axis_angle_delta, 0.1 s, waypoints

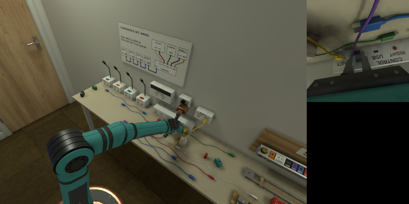R 827 7 38, 72 14 -68, -20 98 -1, 19. Base. Camera 179 -367 880, 53 54 -65, 74 -67 5

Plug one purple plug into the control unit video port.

position: 0.1 0.0 0.0; rotation: 0.22 -0.23 0.95 0.2; gripper: 3.4
base: 0.0 0.0 0.0
